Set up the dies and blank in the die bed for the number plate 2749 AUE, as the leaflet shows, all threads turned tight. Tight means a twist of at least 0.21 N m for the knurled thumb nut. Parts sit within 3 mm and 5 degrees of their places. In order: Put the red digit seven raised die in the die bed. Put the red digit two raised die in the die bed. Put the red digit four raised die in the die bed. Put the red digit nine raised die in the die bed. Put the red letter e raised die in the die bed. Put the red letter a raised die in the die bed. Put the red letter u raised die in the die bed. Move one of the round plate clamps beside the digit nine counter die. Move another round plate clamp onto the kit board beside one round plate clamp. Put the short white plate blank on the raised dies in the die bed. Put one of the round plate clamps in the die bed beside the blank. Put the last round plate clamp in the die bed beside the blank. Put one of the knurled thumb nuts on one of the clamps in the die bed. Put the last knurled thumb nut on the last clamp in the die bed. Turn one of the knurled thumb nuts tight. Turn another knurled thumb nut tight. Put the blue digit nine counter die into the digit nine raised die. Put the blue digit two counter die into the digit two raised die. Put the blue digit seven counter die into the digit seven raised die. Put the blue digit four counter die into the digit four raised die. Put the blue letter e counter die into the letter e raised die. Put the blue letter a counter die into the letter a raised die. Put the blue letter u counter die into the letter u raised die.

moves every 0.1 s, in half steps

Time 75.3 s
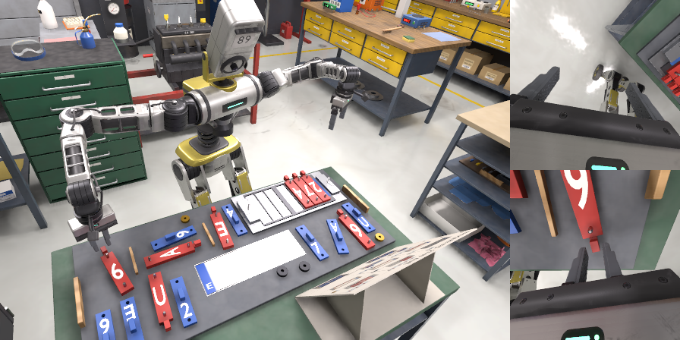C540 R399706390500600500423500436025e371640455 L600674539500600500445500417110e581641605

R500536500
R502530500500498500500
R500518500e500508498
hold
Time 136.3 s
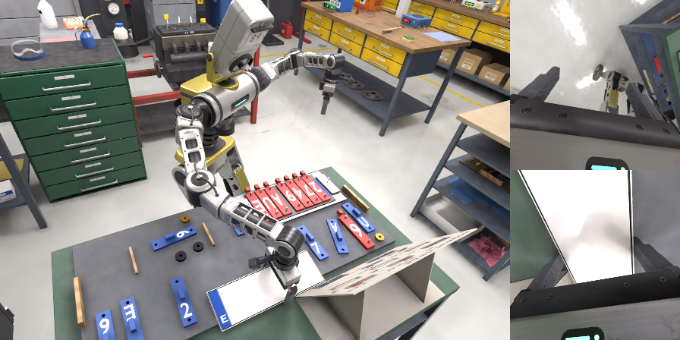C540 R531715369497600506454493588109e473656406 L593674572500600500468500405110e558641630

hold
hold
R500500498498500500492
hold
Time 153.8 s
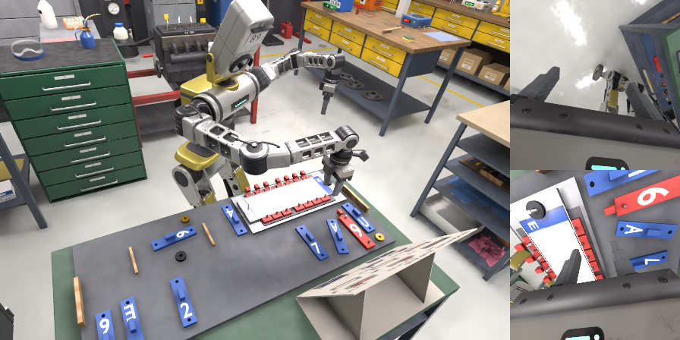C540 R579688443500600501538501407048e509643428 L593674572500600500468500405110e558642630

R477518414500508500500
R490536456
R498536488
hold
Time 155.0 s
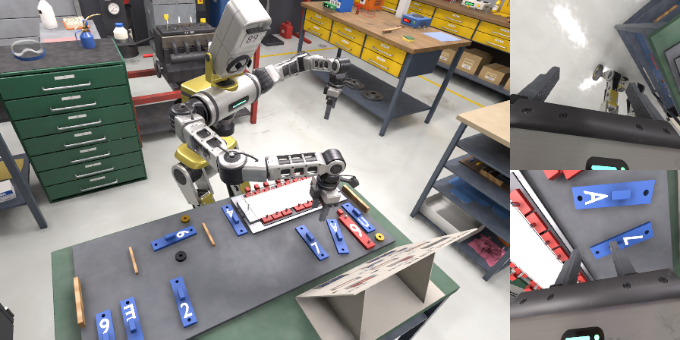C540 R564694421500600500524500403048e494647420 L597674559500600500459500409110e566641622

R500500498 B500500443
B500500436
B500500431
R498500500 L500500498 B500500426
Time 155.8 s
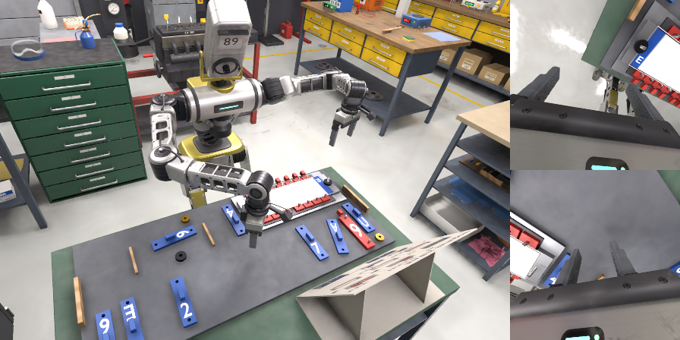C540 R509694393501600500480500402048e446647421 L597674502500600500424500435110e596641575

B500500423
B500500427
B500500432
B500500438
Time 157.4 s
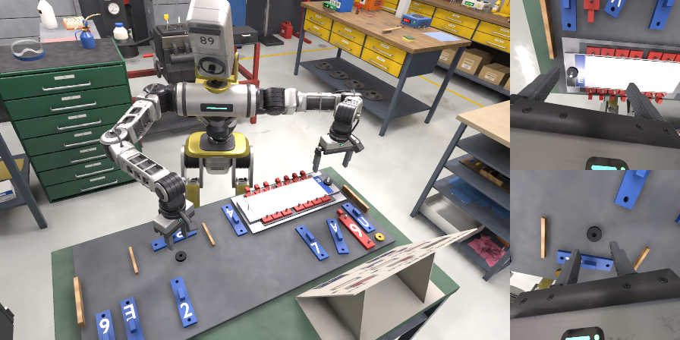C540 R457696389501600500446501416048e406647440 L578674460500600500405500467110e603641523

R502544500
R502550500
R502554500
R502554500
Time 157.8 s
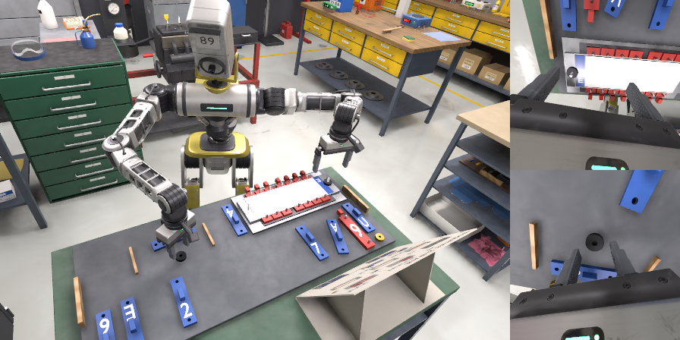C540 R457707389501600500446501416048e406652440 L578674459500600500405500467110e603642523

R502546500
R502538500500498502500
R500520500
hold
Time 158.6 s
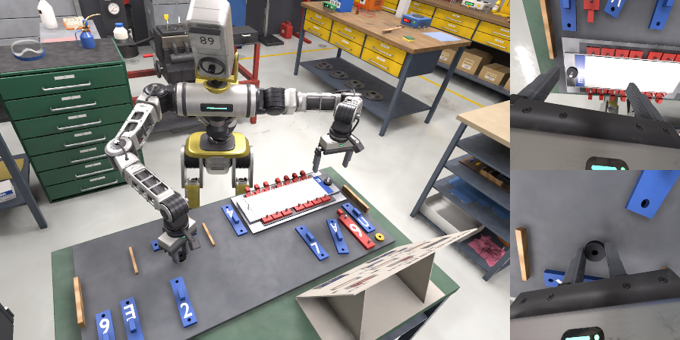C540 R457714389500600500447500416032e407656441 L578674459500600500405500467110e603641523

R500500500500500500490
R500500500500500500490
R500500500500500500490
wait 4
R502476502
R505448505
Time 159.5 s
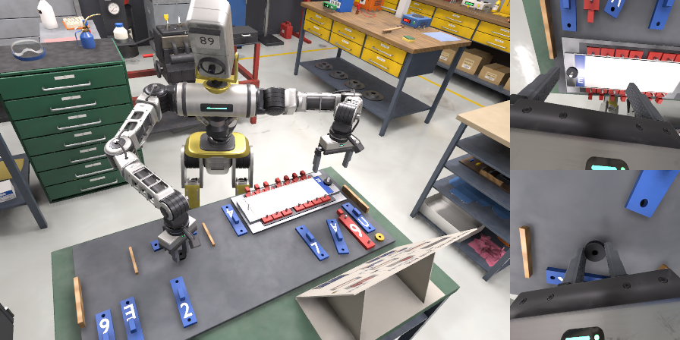C540 R457710389500600500446500416032e407655441 L578674459500600500405500467110e603642523

R516422514
R531414528
R554428549
R574454568
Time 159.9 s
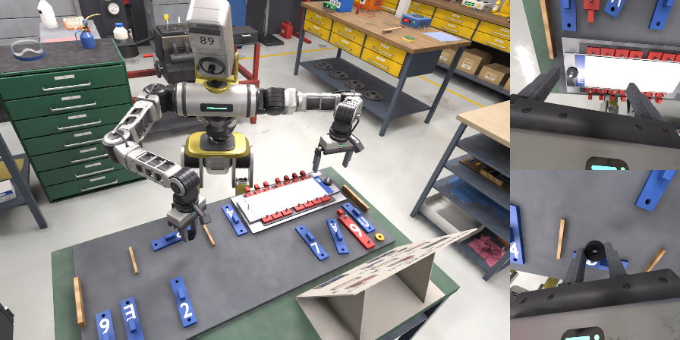C540 R466694397500600500446500416032e408648440 L578674459500600500405500467110e603641523

R585480578
R588492580500500500500
R588498582
R588500582
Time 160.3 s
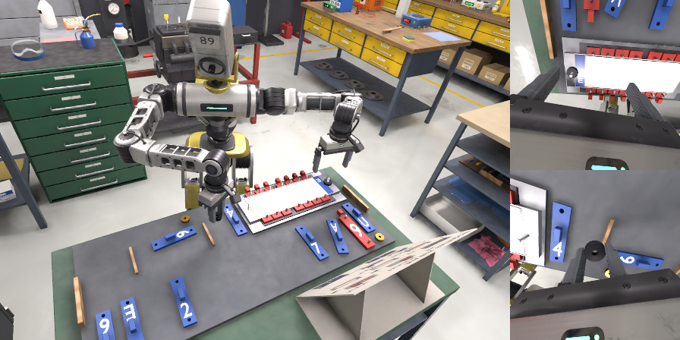C540 R485693415500600500446500416032e416647439 L578674459500600500405500467110e603641523

R588502582
R588502580
R579508573
R568514563
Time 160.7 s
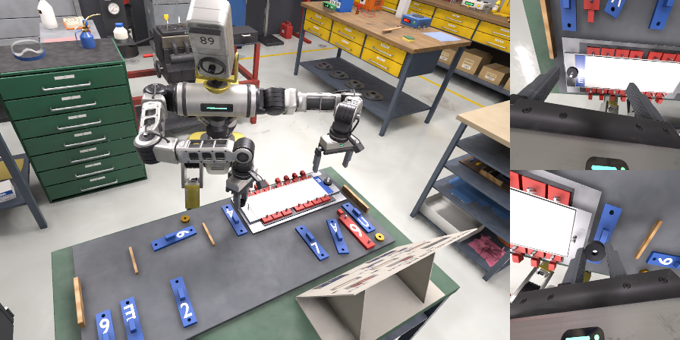C540 R503694432500600500446500416032e430648440 L578674459500600500405500467110e603641523

R549520545
R531520528
R514514514
hold
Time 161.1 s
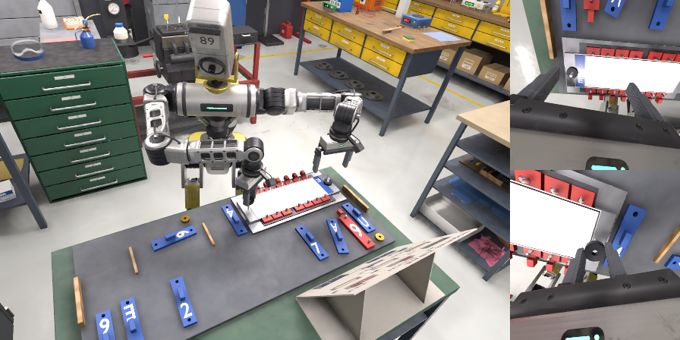C540 R509697437500600500446500416032e437649442 L578674459500600500405500468110e603641523

hold
hold
R500502498
R500506498
R500508498
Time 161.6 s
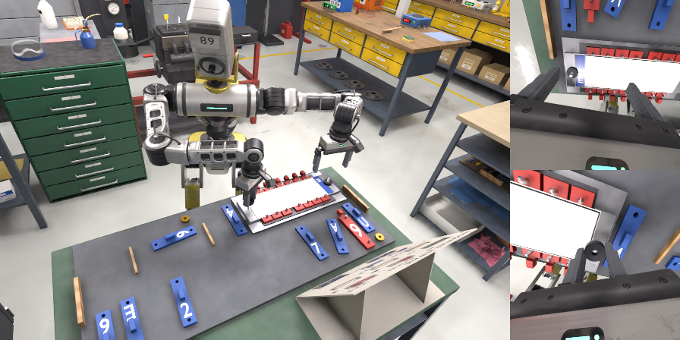C540 R509698437500600500446500416032e437650442 L578674459500600500405500467110e603641523

R500510500
R500510500
R498510500
hold
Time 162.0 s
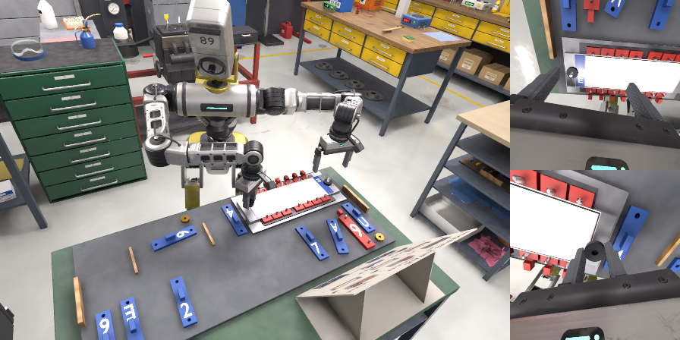C540 R509700437500600500446500416032e437651442 L578674459500600500405500467110e603641523

R500502500
hold
hold
R500506500
R500514500
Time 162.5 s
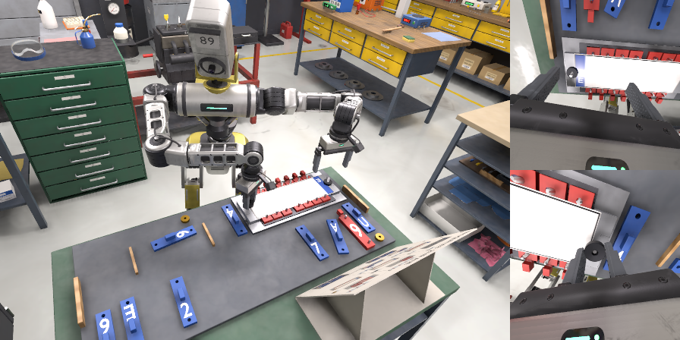C540 R509701437500600500446500416032e437651442 L578674459500600500405500467110e603642523

R500520500
R500522500
R500520500
R500516500
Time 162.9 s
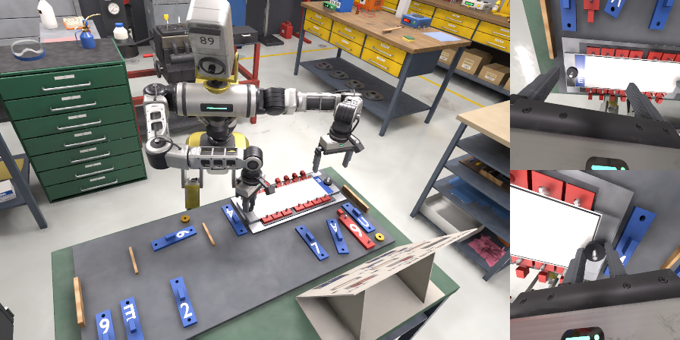C540 R509706437500600500446500416032e437653442 L578674459500600500405500467110e603642523

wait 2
R500500500
hold
R500500500500498500513
hold
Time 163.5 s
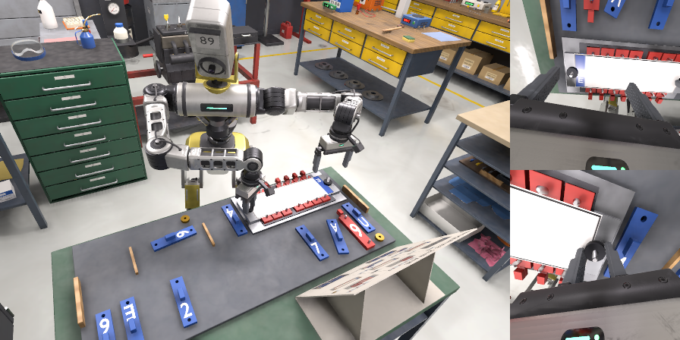C540 R509707437500600500447500415034e437654442 L578674459500600500405500467110e603641523

hold
hold
R500496500
R498474500
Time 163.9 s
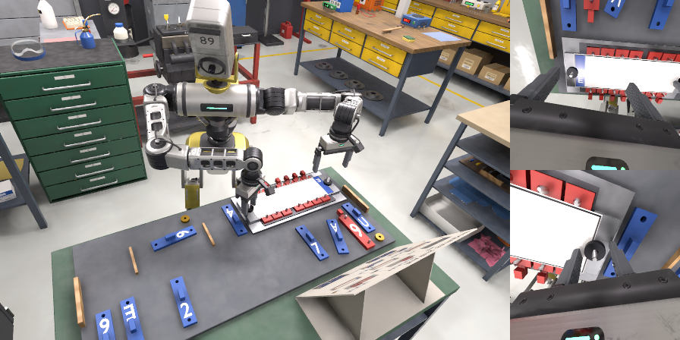C540 R509706437500600500447500415045e437654442 L578674459500600500405500467110e603641523

R496446499
R482422496
R461412491
R423438484
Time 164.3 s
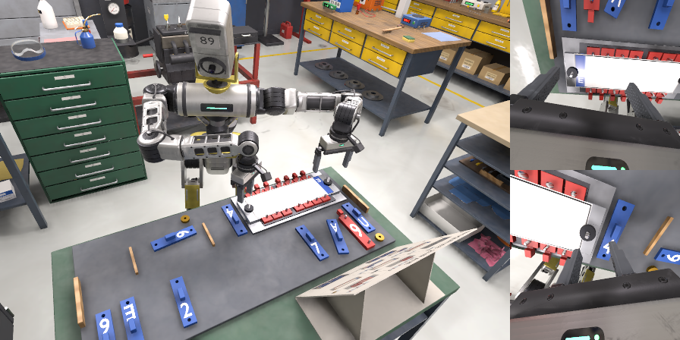C540 R503689435500600500447500415045e433646441 L578674459500600500405500467110e603641523

R390472478e393480488
R372494475e375486498
R370502475
R372510475502502500500
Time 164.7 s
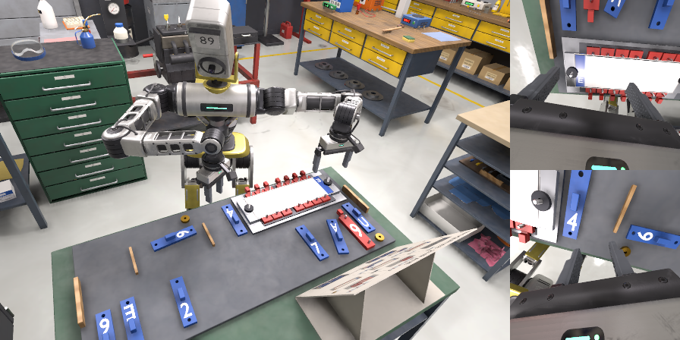C540 R476688430501600500447500415045e408644440 L578674459500600500405500467110e603642523

R376518476
R396540480
R423558484
R457560490
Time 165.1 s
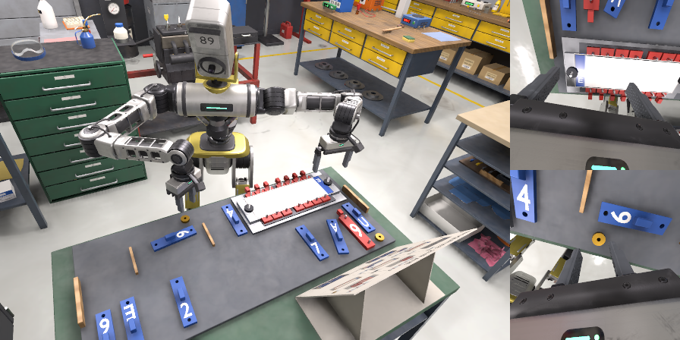C540 R456697426501600500446501416045e388648446 L578674459500600500405500467110e603641523

R480548495
R494528499
hold
hold
hold
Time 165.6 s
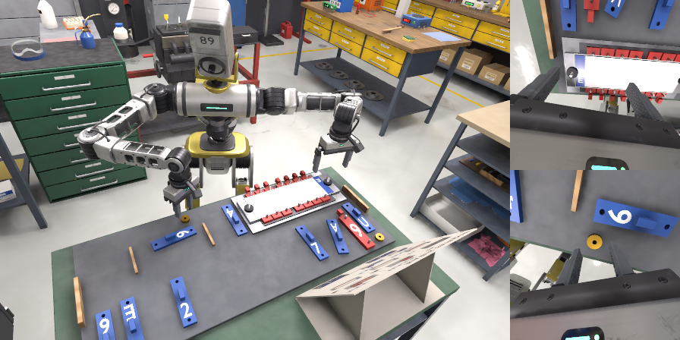C540 R454702425501600500446501416045e385652447 L578674459500600500405500467110e603641523

R500512500
R500526500
R500536502500500502500
R500538502
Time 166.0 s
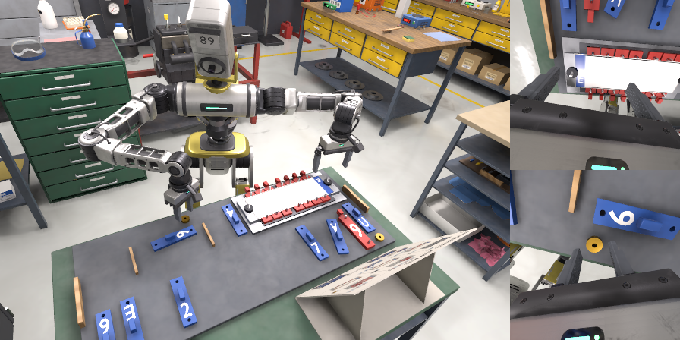C540 R454707426500600500446500416045e386654447 L578674459500600500405500467110e603641523

R500536500
R500530500
R502518500
hold
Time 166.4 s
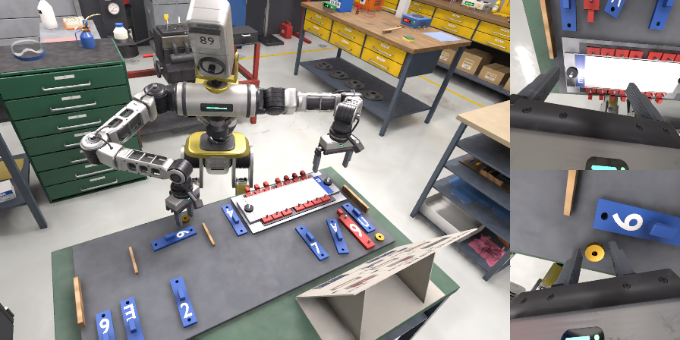C540 R454713426500600500446500416045e386657448 L578674459500600500405500467110e603641523

hold
R498498500498500500460
R498500500498500500460
R500500500500500500469
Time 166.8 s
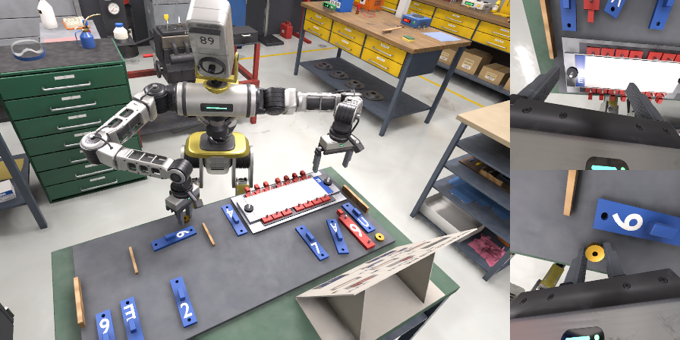C540 R454713426500600499446499416028e386657448 L578674459500600500405500467110e603641523

hold
hold
hold
R504476501
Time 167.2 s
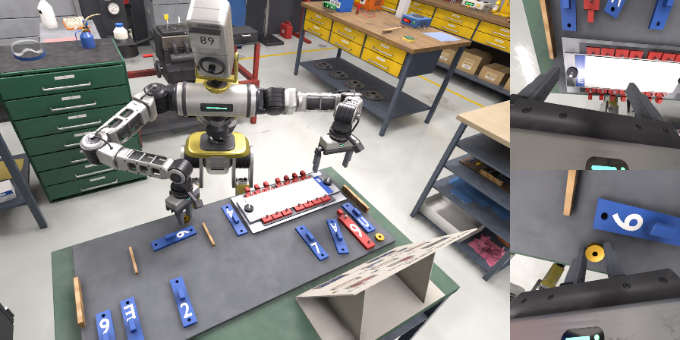C540 R454713426500600500446500416028e386657448 L578674459500600500405500467110e603641523

R508448503500498500500
R522424505500486500500
R535418507500470500500
R547436508500442502500
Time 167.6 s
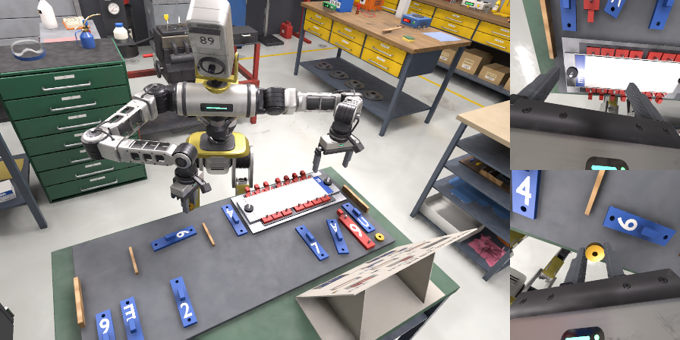C540 R460697427500600499461499408028e389650445 L578674459500600500405500467110e603641523

R555462511500418502500
R555480511502406500500
R551488511502404500500
R549494510500404500500
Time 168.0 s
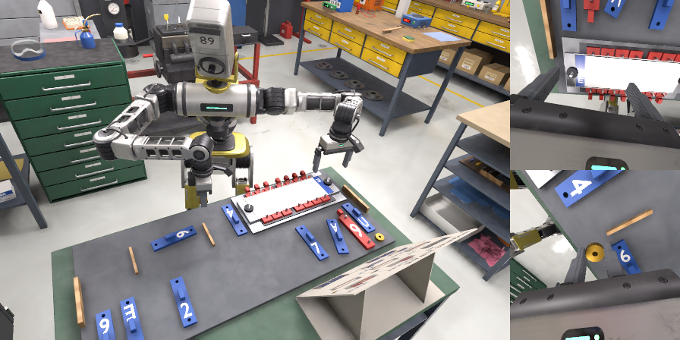C540 R472693429499600500530500404028e400647441 L578674459500600500405500467110e603641523

R547498510500404500500
R545500508500404498500
R545500508500404498500
R543500508500404500500
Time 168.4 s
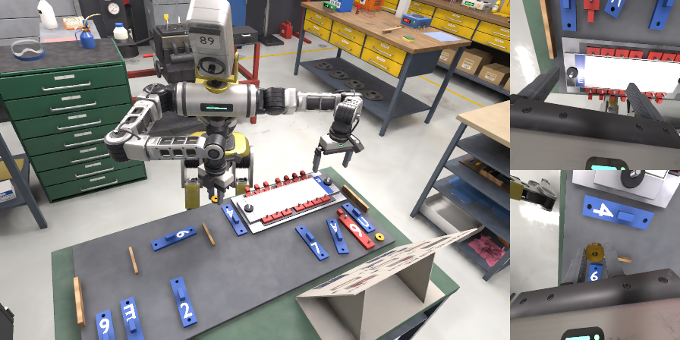C540 R482693431500600500585500448028e409647440 L578674459500600500405500467110e603641523

R543500508500402500500
R543500510500402500500
R543500510500404500500
R545500510500404500500
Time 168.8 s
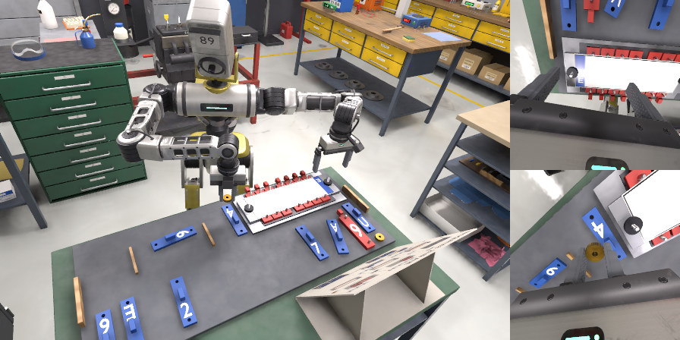C540 R491693433500600500598500518028e418646439 L578674459500600500405500467110e603641523

R547502510500404500500
R551504511500404500500
R553506511500406500500
R549508510500416500500
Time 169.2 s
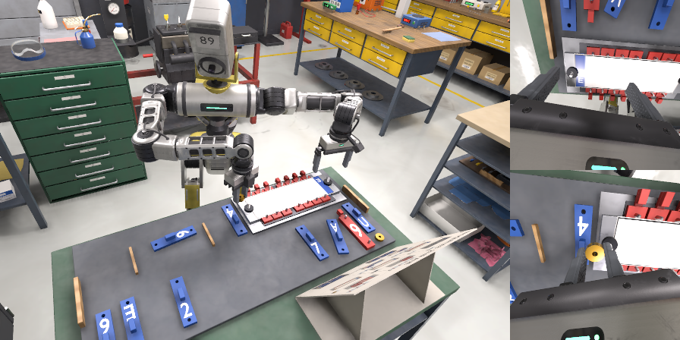C540 R502694436500600500564500577028e429645440 L578674459500600500405500467110e603641523

R543510508500430500500
R535514507500448500500
R526516505500464500500
R514510504500480500500
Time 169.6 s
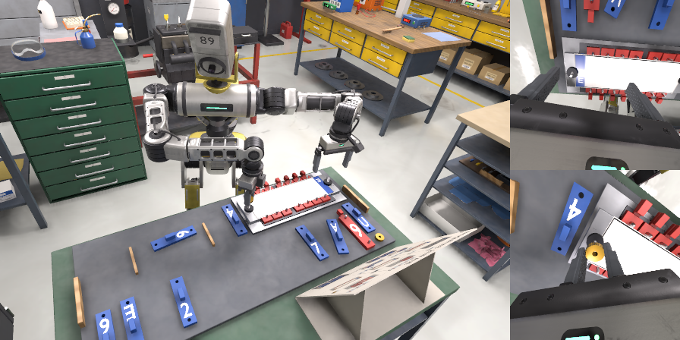C540 R509697437499600500533500594028e437646441 L578674459500600500405500467110e603641523

R504504501
hold
hold
R498502500
R496506499500500498500
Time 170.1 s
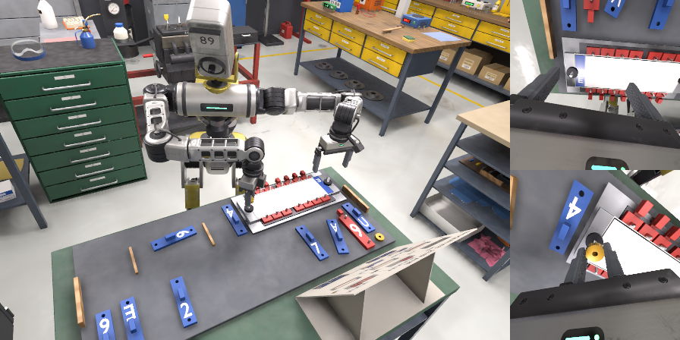C540 R509697437499600500532500595028e437646442 L578674459500600500405500467110e603641523

R498508498
R500508498
R500510500
R500510502
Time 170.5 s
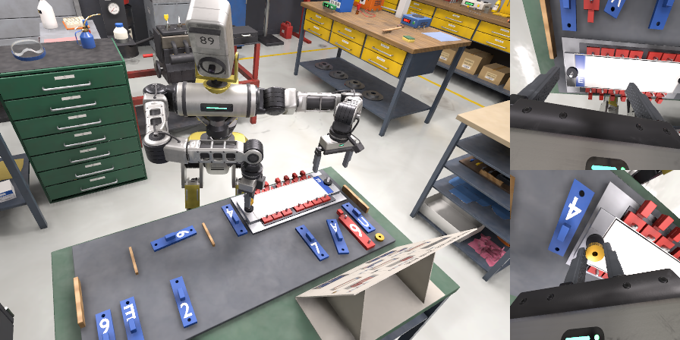C540 R509699437500600500532500595028e437648441 L578674459500600500405500467110e603641523

R500506500
R500502500
hold
hold
R500504500
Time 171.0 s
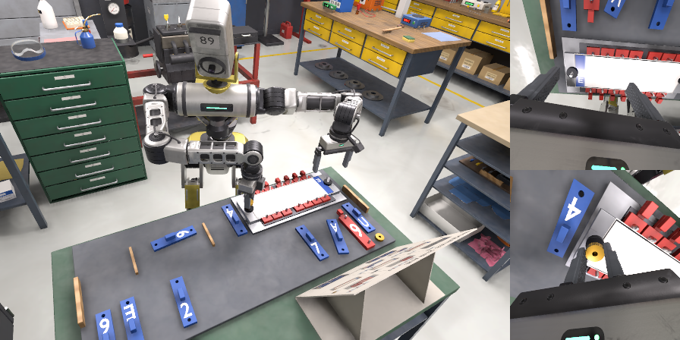C540 R509700437500600500532500595028e437648441 L578674459500600500405500467110e603641523

R500510500
R500512500
R500510500
R500506500
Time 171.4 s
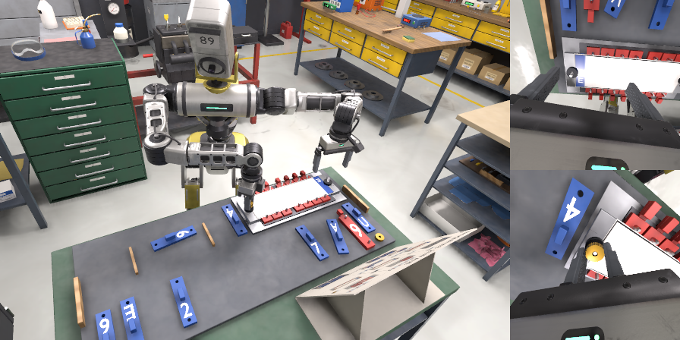C540 R509702437500600500532500595028e437649441 L578674459500600500405500467110e603641523

hold
hold
L516508484500502500460
L533516466500506500460
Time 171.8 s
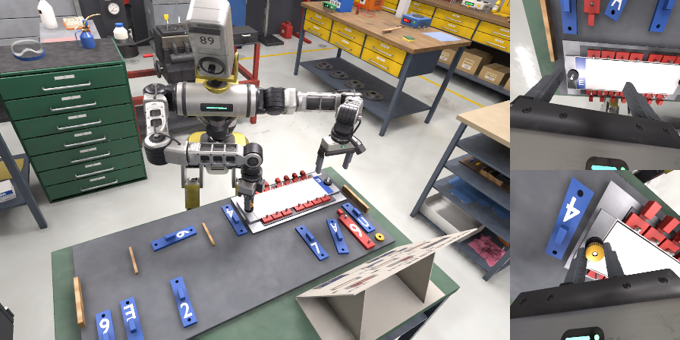C540 R509702437500600500532500595028e437649441 L581675457500600500405500469084e603641523

L551524448500510500460
L563530436500512500474
L572534425500516500500
L579536422498520498500
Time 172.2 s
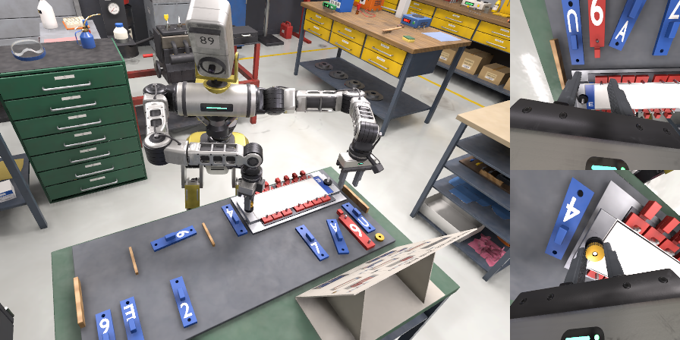C540 R509702437500600500532500595028e437649442 L595681443499600501402499479044e603636515

L579538420498522498500
L579538420498524498500
L577542419498522500500
L575546423498520500500
